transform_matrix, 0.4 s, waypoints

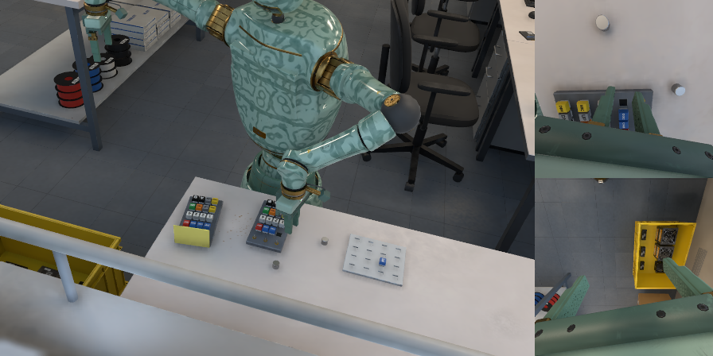R 443 -438 1054, 0 0 -100, 76 65 0, 110. L 393 352 807, -1 7 -100, 98 22 0, 27. Base. Camera 1209 927 1817, -59 -49 -65, -68 73 7
right matrix: -0.645 0.764 0.001 0.443 0.764 0.645 0.002 -0.438 0.001 0.002 -1.000 1.054; gripper: 0.110
left matrix: -0.222 0.975 -0.013 0.393 0.973 0.222 0.067 0.352 0.069 0.002 -0.998 0.807; gripper: 0.027
base: 0.000 0.000 0.000

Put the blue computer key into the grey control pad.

right matrix: -0.645 0.764 0.001 0.443 0.764 0.645 0.001 -0.438 0.000 0.001 -1.000 1.054
left matrix: 0.218 0.976 0.018 0.354 0.975 -0.219 0.039 0.426 0.042 0.009 -0.999 0.813
